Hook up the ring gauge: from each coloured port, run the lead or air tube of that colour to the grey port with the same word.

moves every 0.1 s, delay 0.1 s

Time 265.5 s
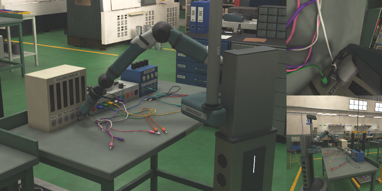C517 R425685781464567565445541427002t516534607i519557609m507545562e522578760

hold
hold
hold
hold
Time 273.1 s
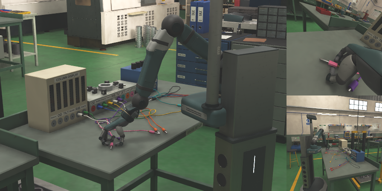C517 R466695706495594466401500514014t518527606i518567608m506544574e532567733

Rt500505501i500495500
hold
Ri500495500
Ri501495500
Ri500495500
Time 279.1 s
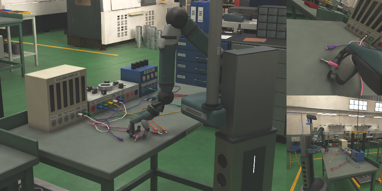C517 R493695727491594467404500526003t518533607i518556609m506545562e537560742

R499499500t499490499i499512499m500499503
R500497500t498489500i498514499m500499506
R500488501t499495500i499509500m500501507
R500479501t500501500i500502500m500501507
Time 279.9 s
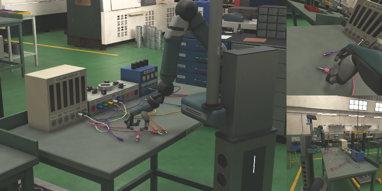C517 R492684728491594467404500526017t517525606i517569608m506544573e547552744

hold
hold
hold
hold
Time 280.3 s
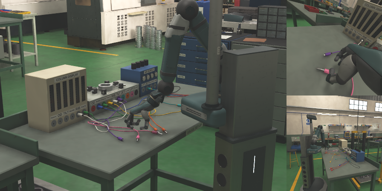C517 R493684727491594467404500526016t517525606i517569608m506543574e548551744

hold
hold
hold
R496489511501502500500t500499500i499501500
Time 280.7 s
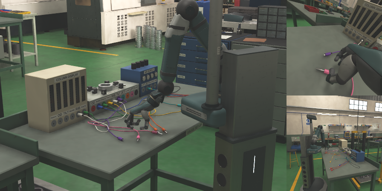C517 R493684727491594467404500526016t517525606i517569608m506543574e548551744

R492478523502505501500
R490470533502506501500
R490466538503507500500
R490464541503508500500
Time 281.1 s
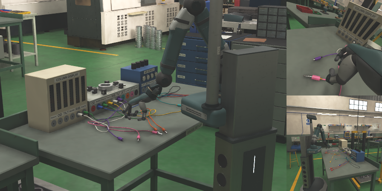C517 R489674738488595470406499533017t517525606i517570608m506543574e556546748

R492464542503508500500
R494465543503507500500
R495465544504507500500
R497465544503508500500
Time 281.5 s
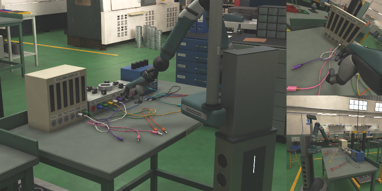C517 R486659755485596476410497544017t517524606i517570608m506543574e572540753

R499464544503508500500
R501465544504507500500
R503465545504507499500
R505466545503508499500
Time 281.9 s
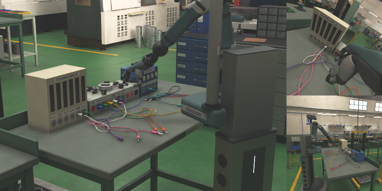C517 R485644773483597482415495553017t517524606i517570608m506543574e584538754

R506466544503508499500
R508466544503507499500
R510466544503507499500
R512467544503507499500
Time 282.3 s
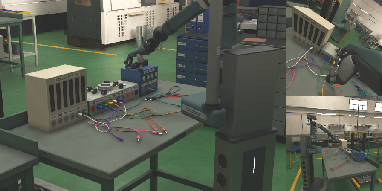C517 R488629792482598487422494562017t517524606i517570608m506543574e592537752

R515468544503507499500
R519473545503508499500
R524478546503509499500
R529487545504509498500
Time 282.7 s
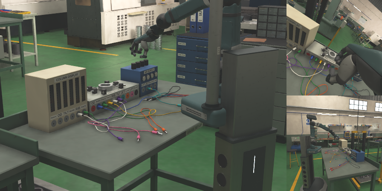C517 R495616810483598493430492571017t517524606i517570608m506543574e596537750

R534496544504509497500
R538506541504509497500
R541514537503509498500
R543519533503509498500
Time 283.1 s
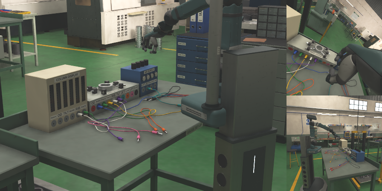C517 R509615827485599500439491579017t517524606i517570608m506543574e597537749

R544522530503509497500
R545524527503509497500
R547525525503509497500
R548525522502509497500
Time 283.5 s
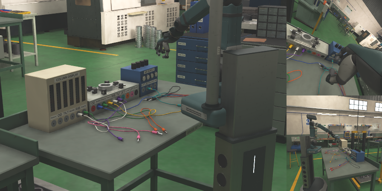C517 R527625839489599505450490586017t517524606i517570608m506543574e596537748

R549525520502509496500
R550525517502509496500
R551526514502509496500
R551526511502509496500
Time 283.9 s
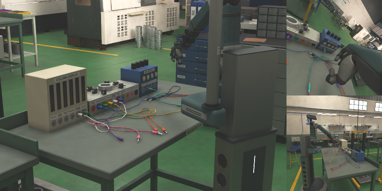C517 R547635847495599509461490592017t517524606i517570608m506543574e595537750

R552526510502509496500
R552526507502510496500
R551525504501509496500
R544522501501508496500
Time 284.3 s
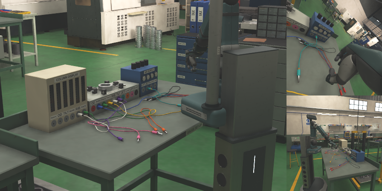C517 R568645850501599512474489596017t517524606i517570608m506543574e594537753

R535518500501506497500
R522511499501504498500
hold
hold
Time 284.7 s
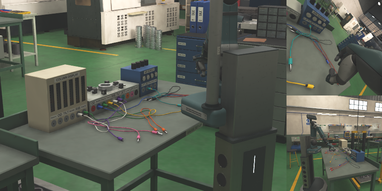C517 R580651850505599513481488597017t517524606i517570608m506543574e593537757

hold
hold
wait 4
B504500504
B515500517
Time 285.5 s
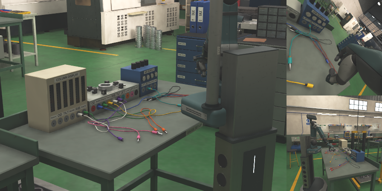C517 R580651850505599513481488597017t517524606i517570608m506543574e593537757

R500501501 B530501534
R498502502 B544502550
B553503559
B557503563
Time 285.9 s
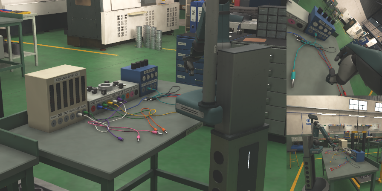C517 R560651859504599513470488595017t517524606i517570608m506543574e585537766

B555503561
B547503554
B536502542
B522501523
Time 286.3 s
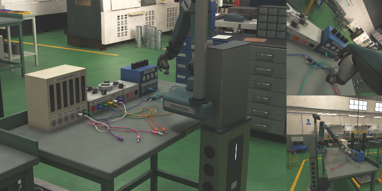C517 R525652868501599513453489588017t517524606i517570608m506543574e567537781

hold
R502499499
hold
hold
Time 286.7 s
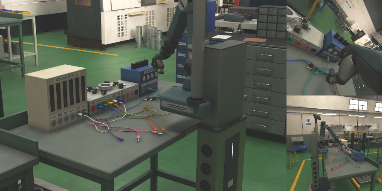C517 R521651869501599514452488587017t517524606i517570608m506543574e562537784

hold
hold
hold
R512504508501502498500
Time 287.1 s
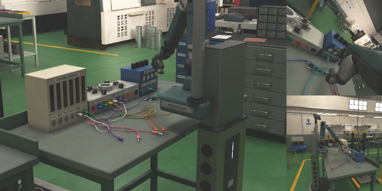C517 R521651869501599514451488587017t517524606i517570608m506543574e562537784

R525508516502504496500
R536511522502505495500
R543512523503506494500
R547512522503507494500
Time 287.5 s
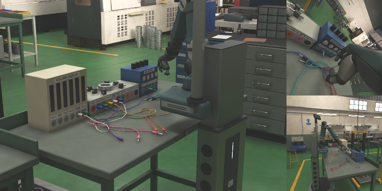C517 R532655875507598516456489589017t517524606i517570608m506543574e561538789

R549512520502507493500
R551513518502506493500
R552513515502506493500
R553512512501507493500
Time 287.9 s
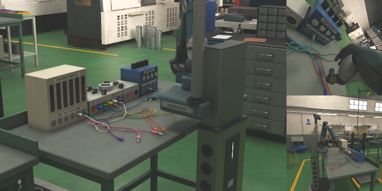C517 R552661883518597517464490593017t517524606i517570608m506543574e562539797

R554512510501507493500
R554512507501506493500
R554512504501506493500
R554512501500506493500
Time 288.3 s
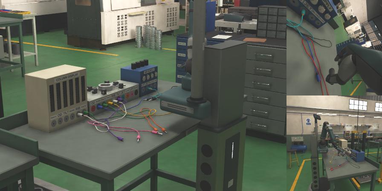C517 R574666887529594516472492596017t517524606i517570608m506543574e566541806

R555512498500507493500
R555512496500507493500
R554512493499506493500
R553512490498506493500
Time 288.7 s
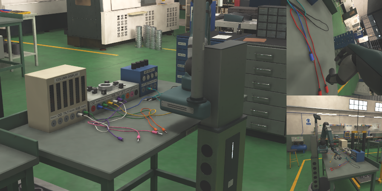C517 R597671886539591512481495598017t517524606i517570608m506543574e573544812

R552513488498506493500
R548518487499506494500
R540523487499505495500
R526527491499503496500
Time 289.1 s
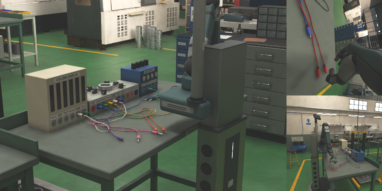C517 R617678881547588506489499599017t517524606i517570608m506543574e582548818

R513527495
R505517497
R502506499
hold
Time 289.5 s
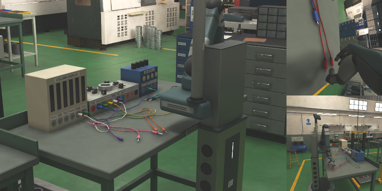C517 R622687879550587505491500600017t517524606i517570608m506543574e589555825

hold
R500508500
R500517500
R500519500
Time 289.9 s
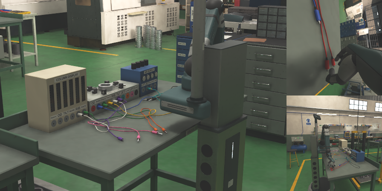C517 R622689879550586505491500600017t517524606i517570608m506543574e590556826

R500517500
R500510500
hold
hold
